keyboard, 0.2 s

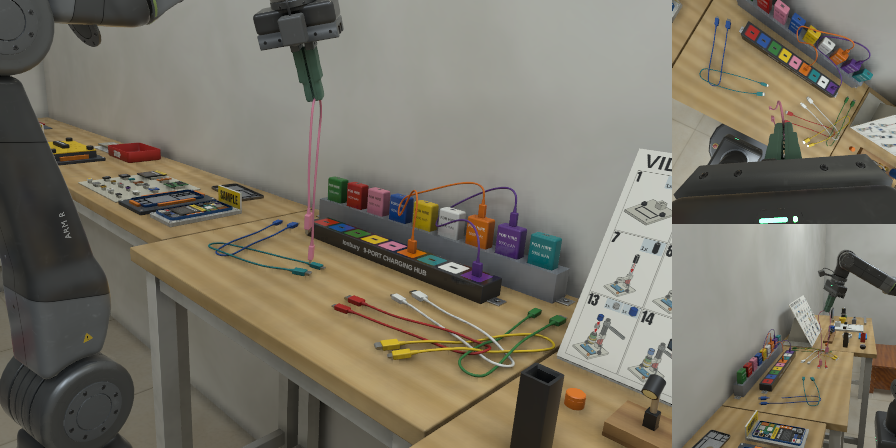R -29 67 862, 23 95 20, 96 -19 -20, 2. Base. Camera 385, 1 29 96, 100 -4 0

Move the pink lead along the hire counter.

> a5 f30 s5 i1 e5 j2 x2
